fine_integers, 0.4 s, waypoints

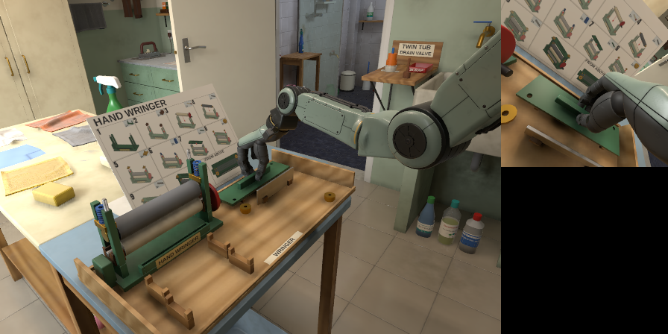R 376 -626 827, 0 0 -100, 63 -78 0, 8, tips 20 43 148, 31 70 150, 8 70 149, -13 48 76. Base. Camera 540 224 1282, -16 -88 -45, -98 20 -4
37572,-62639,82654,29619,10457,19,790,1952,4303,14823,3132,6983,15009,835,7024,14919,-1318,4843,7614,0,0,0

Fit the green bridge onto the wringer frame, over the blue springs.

37781,-62566,89659,29329,10353,264,0,2353,7321,13513,2826,5320,14328,730,5675,14272,-1318,4898,7186,1,1,0
